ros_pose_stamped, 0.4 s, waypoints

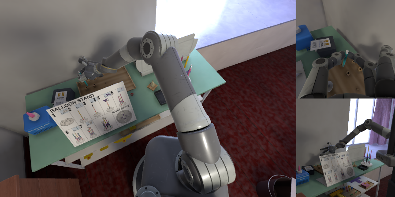R 543 674 197, 10 84 -52, 99 -9 5, 3, tips 0 -12 175, 30 110 169, 0 14 177, -30 110 169. Camera 5 165 938, 48 6 -87, 12 -99 0
pose: {position: {x: 0.5426, y: 0.6740, z: 0.1967}, orientation: {x: -0.635, y: -0.599, z: -0.375, w: 0.311}}
gripper: {position: 0.0026}
thumb: {thumb_x: 0.0000, thumb_y: -0.0118, thumb_z: 0.1749}
index: {index_x: 0.0303, index_y: 0.1103, index_z: 0.1687}
middle: {middle_x: 0.0000, middle_y: 0.0141, middle_z: 0.1773}
ring: {ring_x: -0.0303, ring_y: 0.1103, ring_z: 0.1687}

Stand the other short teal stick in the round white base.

pose: {position: {x: 0.5511, y: 0.6248, z: 0.2252}, orientation: {x: -0.688, y: -0.536, z: -0.403, w: 0.278}}
gripper: {position: 0.0000}
thumb: {thumb_x: 0.0000, thumb_y: 0.0131, thumb_z: 0.1607}
index: {index_x: 0.0303, index_y: 0.1081, index_z: 0.1706}
middle: {middle_x: 0.0000, middle_y: -0.0253, middle_z: 0.1536}
ring: {ring_x: -0.0303, ring_y: 0.1089, ring_z: 0.1691}
